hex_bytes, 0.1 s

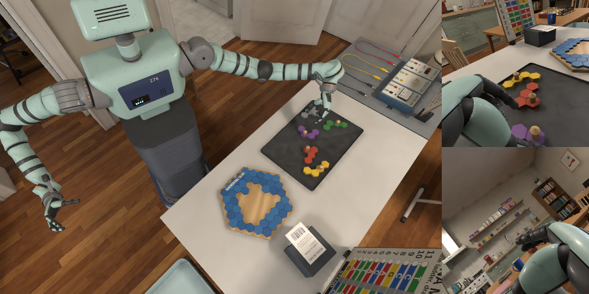R -549 783 221, 98 -13 -12, -15 -22 -96, 81, tips 13 -10 103, 18 89 104, 3 90 105. L 369 825 647, -54 81 -22, -37 0 93, 33, tips 13 -7 105, 13 -70 105, 5 -36 62. Base. Camera 930, -3 85 52, 100 4 0

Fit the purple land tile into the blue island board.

8008008008008008000008008008008008008008008008007ED80282B800800800C7D8007D7800800800800800800800800800800
